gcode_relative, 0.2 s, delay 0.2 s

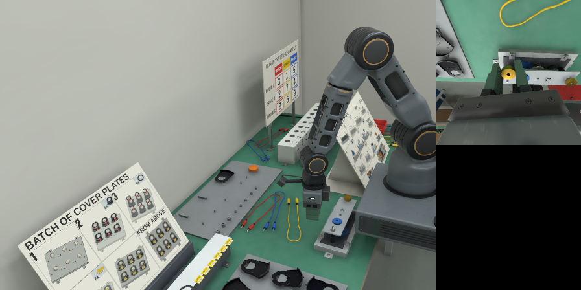R 309 173 119, 0 1 -100, 21 -98 0, 25. Base. Camera -15 1154 878, 49 -75 -44, -86 -50 -11

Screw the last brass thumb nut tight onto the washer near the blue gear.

G91 G1 X0.0 Y0.0 Z0.0 A0.0 B0.0 C0.0 S13.7
M100 (base) -24.2 0.0 0.0
